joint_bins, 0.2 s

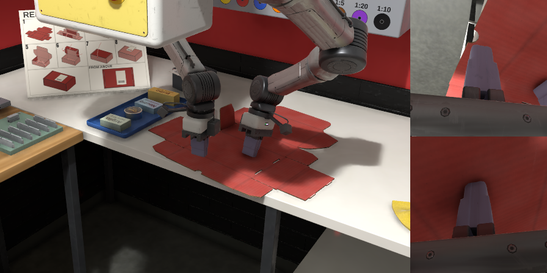R joints 55 19 -107 72 85 -63 -26, 398 -89 15, -35 5 -94, -93 13 35, 0. L joints 61 5 -127 103 49 -64 33, 247 -21 62, -1 0 -100, 100 9 -1, 0. Torso joints 572. Camera -758 -671 701, 76 48 -45, 54 -84 3

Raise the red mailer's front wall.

128 128 128 128 128 128 128 3 116 113 123 110 126 132 108 0 128
